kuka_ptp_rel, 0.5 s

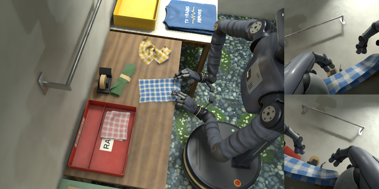R joints 33 48 -115 91 -91 -93 152, 405 -206 780, 88 33 -35, 37 -2 93, 64, tips 15 7 125, 24 87 126, 6 85 125, -10 40 66, -21 39 60. L joints 25 10 -101 74 -89 -79 132, 414 -102 772, 84 -42 -35, -38 2 -92, 60, tips 15 -10 124, 24 -85 125, 6 -85 125, -10 -40 67, -21 -39 60. Torso joints 704. Base. Camera 557 766 2099, 3 -54 -84, -99 -11 3

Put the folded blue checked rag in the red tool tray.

R: GRIP(54.1)
R: SET_thumb({thumb_x 0.1, thumb_y 2.2, thumb_z 0.0})
R: SET_index({index_x -0.1, index_y -2.5, index_z 0.0})
R: SET_middle({middle_x 0.0, middle_y -1.1, middle_z 0.0})
R: SET_ring({ring_x 0.1, ring_y 0.7, ring_z -0.7})
R: SET_little({little_x 0.8, little_y 0.0, little_z 0.2})
L: PTP_REL {A1 0.62, A2 -0.07, A3 -0.87, A4 0.34, A5 0.85, A6 -0.58, A7 -0.29}
L: GRIP(57.1)
L: SET_thumb({thumb_x 0.0, thumb_y -0.6, thumb_z 0.0})
L: SET_index({index_x 0.0, index_y -0.2, index_z 0.0})
L: SET_middle({middle_x -0.1, middle_y 0.2, middle_z 0.0})
L: SET_ring({ring_x -0.1, ring_y 0.4, ring_z 0.2})
L: SET_little({little_x -0.3, little_y -1.0, little_z 0.0})
